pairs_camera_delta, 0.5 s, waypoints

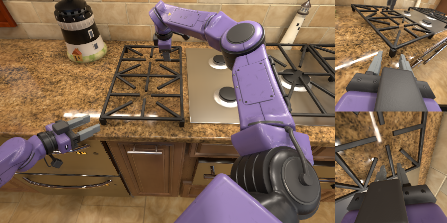R -2 -255 830, 8 35 93, 4 -94 35, 32. L -261 42 632, 63 -35 70, 75 51 -43, 48. Camera 542, 0 -65 -76

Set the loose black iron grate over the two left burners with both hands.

R: position x=+1 y=+14 z=+39 rotation rx=+0.1 ry=-0.3 rz=-0.4 | L: position x=+26 y=-8 z=+25 rotation rx=+0.0 ry=+3.2 rz=+3.8
